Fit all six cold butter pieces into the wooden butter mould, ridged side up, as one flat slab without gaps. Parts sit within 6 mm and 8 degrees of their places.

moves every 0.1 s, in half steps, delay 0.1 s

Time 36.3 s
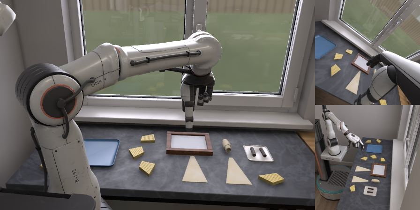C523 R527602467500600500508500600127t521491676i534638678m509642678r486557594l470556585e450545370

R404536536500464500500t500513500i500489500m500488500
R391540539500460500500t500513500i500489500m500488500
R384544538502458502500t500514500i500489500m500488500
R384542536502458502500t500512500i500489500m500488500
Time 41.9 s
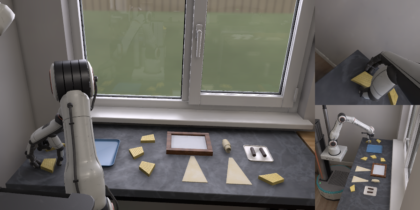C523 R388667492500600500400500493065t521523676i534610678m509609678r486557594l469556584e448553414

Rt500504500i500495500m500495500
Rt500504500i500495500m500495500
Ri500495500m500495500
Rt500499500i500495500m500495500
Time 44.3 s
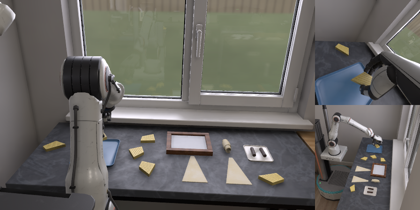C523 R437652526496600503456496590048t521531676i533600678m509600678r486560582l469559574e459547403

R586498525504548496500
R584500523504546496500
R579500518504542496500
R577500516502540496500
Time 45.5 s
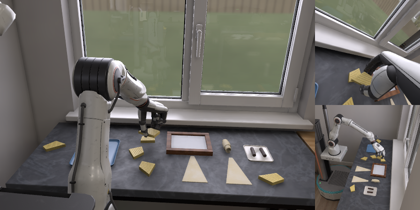C523 R498652537504600507562492578047t521531676i533600678m509600678r486560582l469559574e465550410

R628500487501562494500
R627500481501562494500
R627500475499564494500
R620502470499560494500
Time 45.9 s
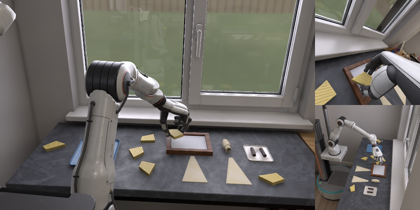C523 R526652534508600505591491540047t521531676i533600678m509600678r486560582l469559574e470555420

R608508469499554494500
R587516473499542494500
R554526481498528496500
R527526489498514496500
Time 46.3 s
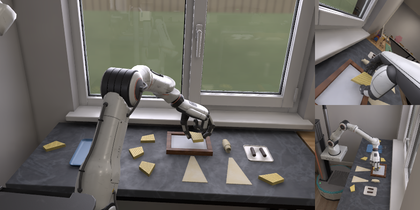C523 R550654528511599501599489501047t521531676i533600678m509600678r486560582l469559574e477562429

R509514493
hold
R498498498
hold
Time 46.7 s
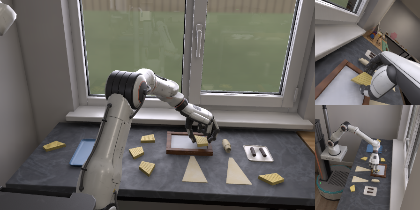C523 R553657526513599500599487495047t521531676i533600678m509600678r486560582l469559574e479565431

hold
hold
R496500500
hold
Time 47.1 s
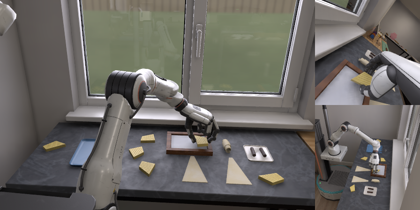C523 R553657526513599500599487495047t521531676i533600678m509600678r486560582l469559574e479565432

R496500498
hold
hold
R502502504500502500500
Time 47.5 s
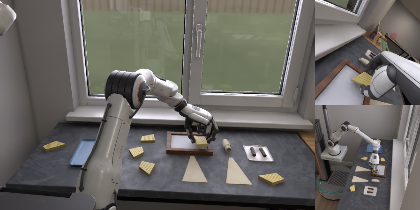C523 R553658526513599500599487495047t521531676i533600678m509600678r486560582l469559574e479565432

R501508508500504502500
R499512508
R500512502
R500512498
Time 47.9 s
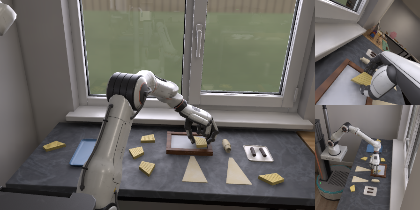C523 R553660528512599499599488493047t521531676i533600678m509600678r486560582l469559574e479567434

R500508498
hold
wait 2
R500498498
hold
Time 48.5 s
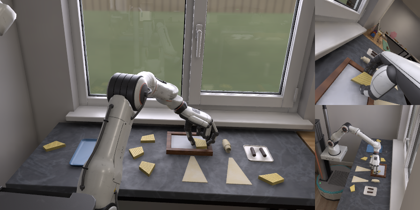C523 R553662528512599499599488493047t521531676i533600678m509600678r486560582l469559574e479567434

hold
R500498498
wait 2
Rt500503500i500498500m500499500
Rt501500500i500499500m500499500
Rt500499500i500501500m500501500
Rt500499500i500502500m500502500
Rt500498500i500503500m500503500
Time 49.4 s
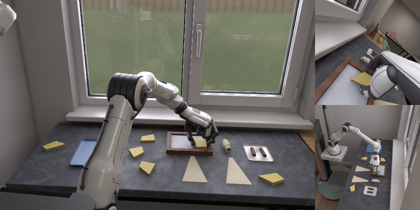C523 R553662528512599499599488493049t522530676i533600678m509600678r486560582l469559574e480567434

Rt500497500i500503500m500503500
Rt500492500i500509500m500508500r500498503l500499502
Rt500494500m500508500r501496505
Rr500498509l501496505
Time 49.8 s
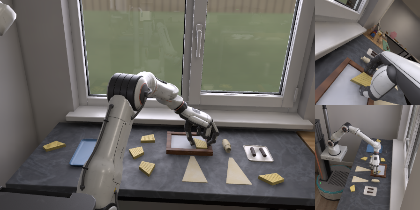C523 R553662528512599499599488493058t521526676i534605678m509605678r486559583l469559574e480567434

R500498498l501499504
Rr500501505
Rr500500503l500500502
Rl500500502
